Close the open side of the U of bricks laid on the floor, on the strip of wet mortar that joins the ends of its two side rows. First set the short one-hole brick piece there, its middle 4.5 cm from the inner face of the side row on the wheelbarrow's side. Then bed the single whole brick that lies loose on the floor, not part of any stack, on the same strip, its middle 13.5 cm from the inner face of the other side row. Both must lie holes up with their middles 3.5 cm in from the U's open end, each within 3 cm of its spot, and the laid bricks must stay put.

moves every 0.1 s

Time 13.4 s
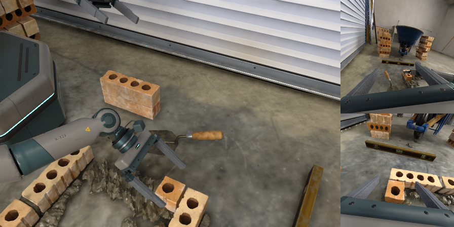C543 R507674360570563466457500410128e390620336 L465601469570520432441465428128e372597586

hold
hold
hold
hold
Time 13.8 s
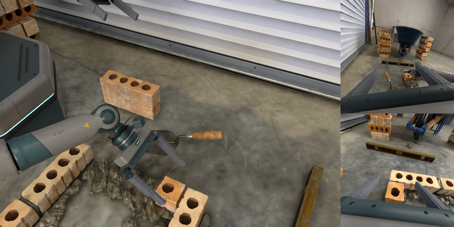C543 R507672361570563466457500410128e390616337 L464599469570520432441465428128e371594586

hold
hold
L499510502503499501500
L498524503507498502500
L497543505512496504500
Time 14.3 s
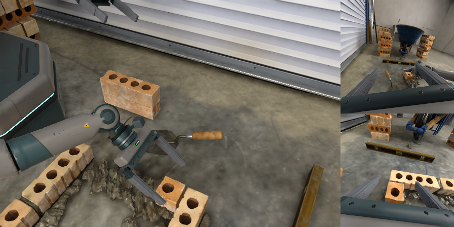C543 R507672360570563466457500410128e390616337 L464603469571523433442466426128e371594585

L495556505515495505500
L495565506518495507500
L494568507519495507500e502512487
L494567508519496508500e504512485
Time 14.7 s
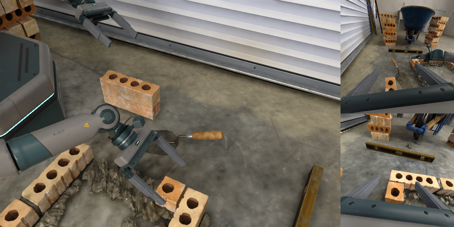C543 R507672360570563466457500410128e390616337 L463624471572541444448478417128e371598582

L493567508519496508500e505513483
L493567508519496508500
L493564508518496508500
L494552508515497507500
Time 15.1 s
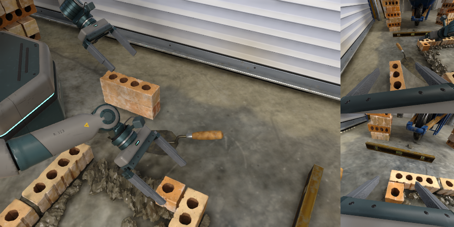C543 R507672360570563466457500410128e390616337 L461648474570559459454493412128e373603576

L495538506511498506500
L496521504507499503500
hold
hold
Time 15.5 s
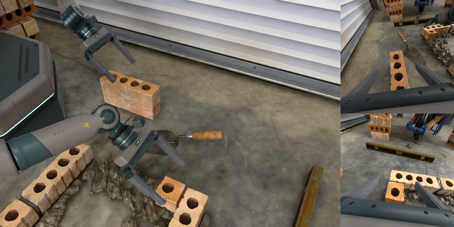C543 R507672361570563466457500410128e390616337 L459658475568566467455500411128e375604573

hold
L500499500
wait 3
L500498500
hold
hold
